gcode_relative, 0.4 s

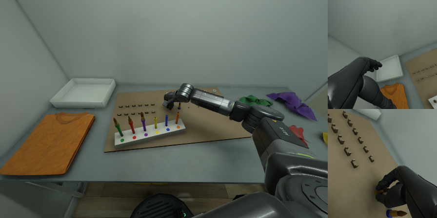R 590 -221 838, 8 -7 -99, 95 29 5, 7, tips 15 34 125, 24 54 126, 7 58 126, -10 40 66, -22 39 60. L 524 152 1371, 0 0 -100, -100 0 0, 96, tips 15 12 123, 21 -106 124, 4 -106 125, -13 -107 122, -28 -104 102. Base. Head -17 44. Camera 95 -25 1375, 66 -21 -72, -29 -96 1

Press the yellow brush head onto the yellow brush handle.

T1 G91 G1 X-0.2 Y-0.4 Z4.7 A0.0 B0.0 C0.0 S0.0
T1 M100 (thumb) 0.5 6.3 -2.6
T1 M100 (index) -0.6 -2.8 -2.3
T1 M100 (middle) -0.2 -4.0 -1.1
T1 M100 (ring) 0.1 -0.2 -4.3
T1 M100 (little) 0.8 0.0 -3.3
